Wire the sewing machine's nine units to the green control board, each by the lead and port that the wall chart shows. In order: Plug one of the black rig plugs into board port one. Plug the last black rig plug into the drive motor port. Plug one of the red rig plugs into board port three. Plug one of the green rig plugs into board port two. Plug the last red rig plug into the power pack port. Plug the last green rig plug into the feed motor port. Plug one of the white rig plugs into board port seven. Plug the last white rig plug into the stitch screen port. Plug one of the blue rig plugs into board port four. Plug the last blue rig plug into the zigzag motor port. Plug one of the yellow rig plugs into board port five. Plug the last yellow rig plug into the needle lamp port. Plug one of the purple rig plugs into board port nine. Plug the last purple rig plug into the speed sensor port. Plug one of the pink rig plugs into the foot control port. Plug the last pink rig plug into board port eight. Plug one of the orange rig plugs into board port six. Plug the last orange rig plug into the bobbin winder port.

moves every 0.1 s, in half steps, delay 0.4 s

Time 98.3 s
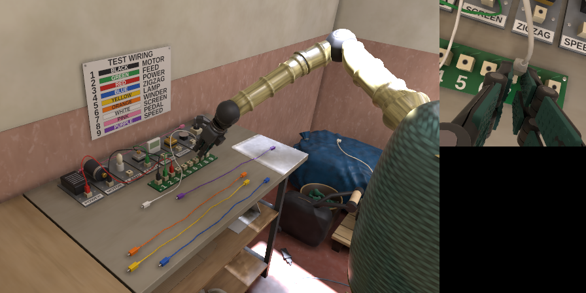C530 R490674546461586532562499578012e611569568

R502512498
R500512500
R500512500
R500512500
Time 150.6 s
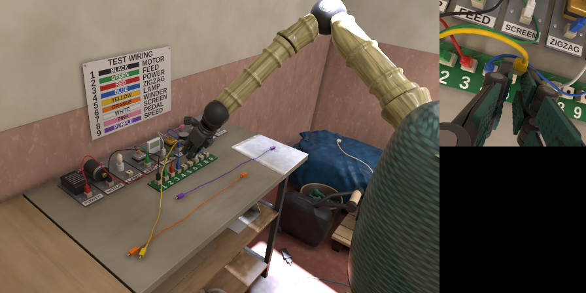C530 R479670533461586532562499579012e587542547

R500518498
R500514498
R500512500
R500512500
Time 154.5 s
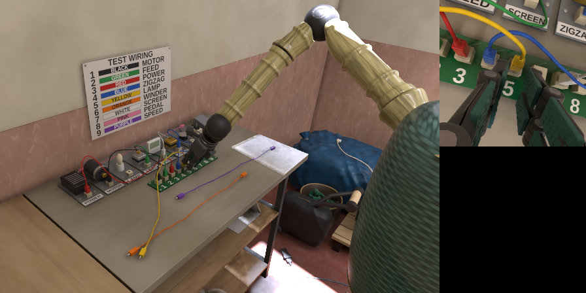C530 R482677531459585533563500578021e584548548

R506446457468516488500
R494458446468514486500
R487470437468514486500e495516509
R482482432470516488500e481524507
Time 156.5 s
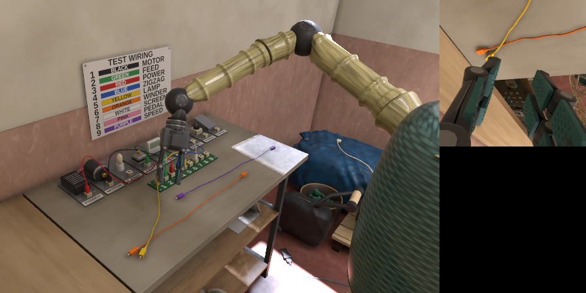C530 R468652462494583445597518517039e572561547

R469530426470516490504
R471536423468516488500
R471542427470516490503
R478554447479512493500e478588489
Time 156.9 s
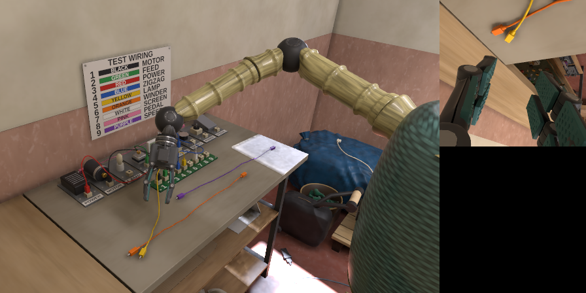C530 R462658445494570428599511503048e563575545

R487556467485508496500
R494546485
R499528496
R500512500
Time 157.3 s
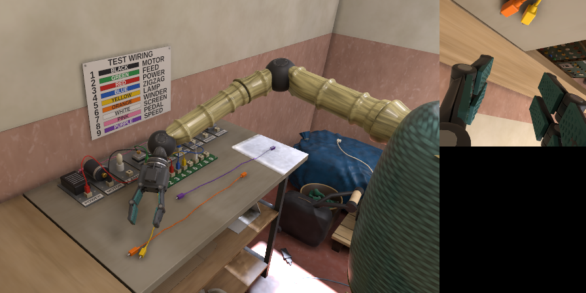C530 R456664431491556417600503492055e556592542

hold
R500500500
hold
R500500498500502500487
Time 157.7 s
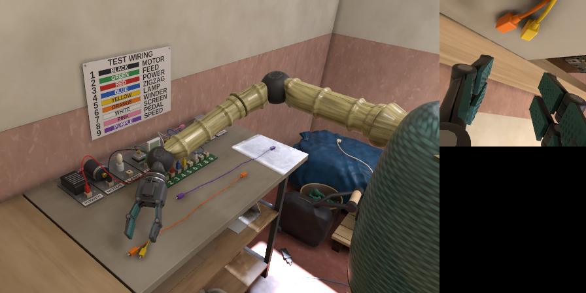C530 R455674427490550414599500488055e554603540

R503504492500510500500
R506512483500516500500
R508518475
R508524473500504500500
R506530473
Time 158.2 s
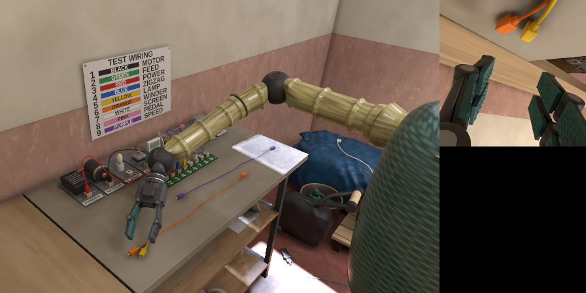C530 R454674427489550414599500488052e554603540

R503530479
R502528488
R501524494e497522496
R500516502
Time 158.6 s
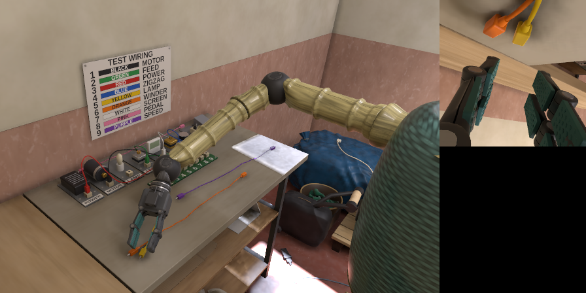C530 R456679421482550415598500480042e553604540

R497506510
R496500517
R495500521
R493500523
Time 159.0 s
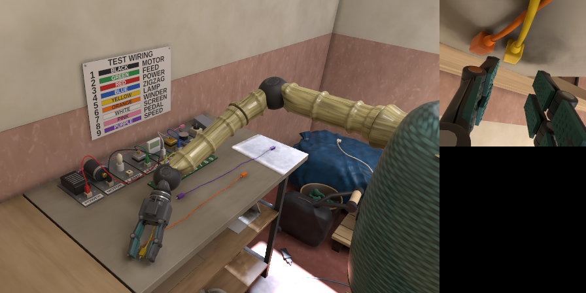C530 R456685419483550415598500480042e552608538

R495500521
R496502517
R497502510
hold
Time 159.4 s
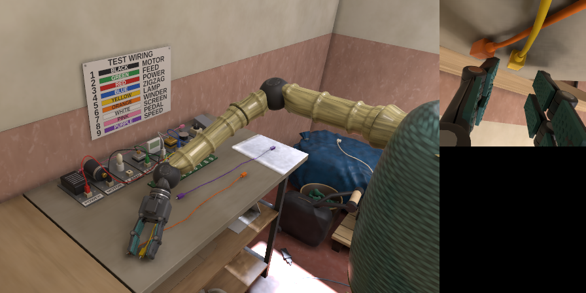C530 R456685422482550415598501480042e553609539

hold
R500504500500500498484
hold
hold
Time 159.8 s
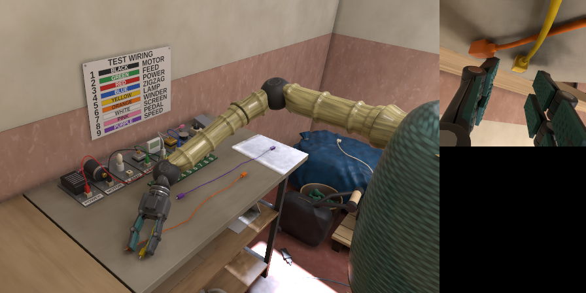C530 R455684426482550415598501480042e554609540

R500500498
R502500498500500500474
hold
R500500500
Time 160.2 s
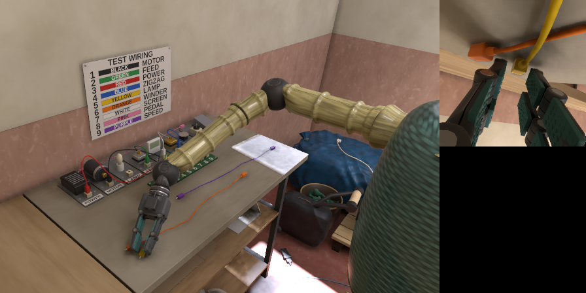C530 R455685426483550415598500480026e554609540

hold
hold
hold
R500478500502500500500
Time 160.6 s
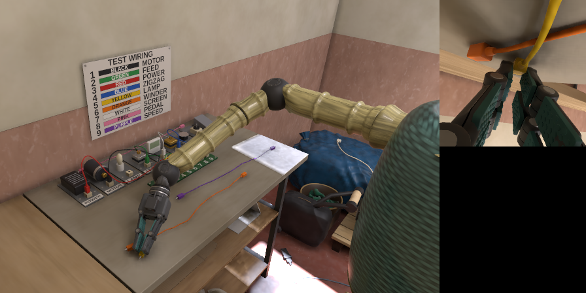C530 R455685426483550415598500480012e554610540

R501454506504498501500e501458504
R502430526512490502500e503430504
R501418546518482501500e504412501
R498410559523476503500e501398494
R500418559527474502500e503406490
R501416561527476502500
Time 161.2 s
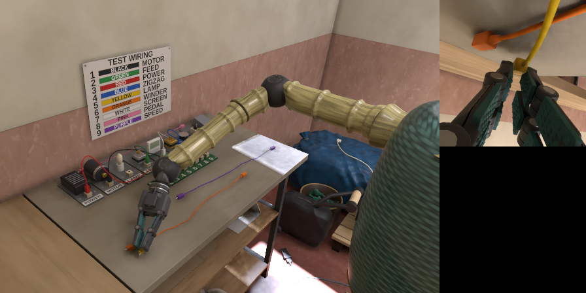C530 R455682426483550415598500480012e554605541

R499414563527476502500
R501418564529476504500
R499422565529476506500e507422481
R500428569529476508500e510432484
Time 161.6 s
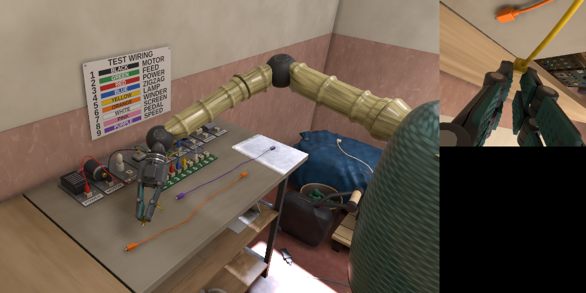C530 R455663438494563423600505496012e556586541

R500440571529478508500e510436482
R500446569530480510500e512438482
R499452567532480512500e514444484
R498458569532480512500
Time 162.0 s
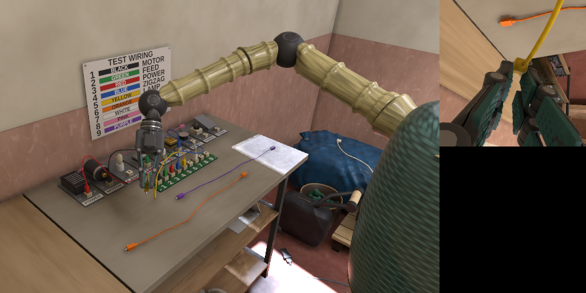C530 R455645451503577437599508514012e558567538

R498464569530480512500
R498470569530482514500
R500474569531482516500e523456495
R499474567531484518500e526462498
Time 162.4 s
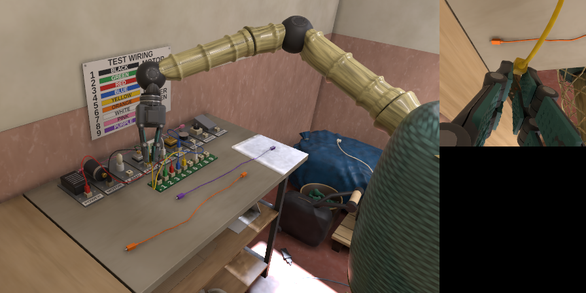C530 R455634465505588452595510529012e561555535

R499476567531484516500e528462498
R498478569531484516500e528466500
R497478567531484518500e528466500
R497480567531484518500e530468500
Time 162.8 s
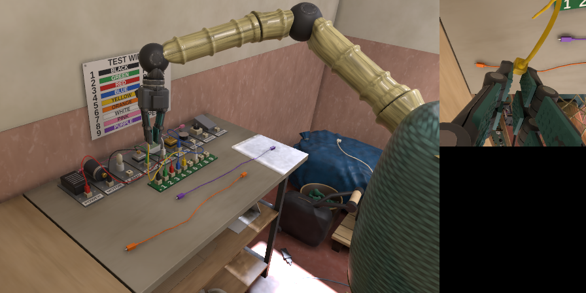C530 R454626481500597476588512546012e566545533

R497480567531484516500e530470500
R495484565529484516500e527474502
R491490564529484516500e525478503
R484498561531484516500e516482498
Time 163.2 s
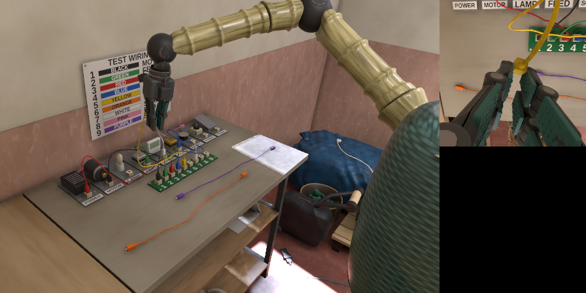C530 R454622496489599497580511558012e572538534

R478512556531484516500e505490495
R462538544527486516500e485504492
R449564527522488513500e462520485
R444582506513492508500e443532480
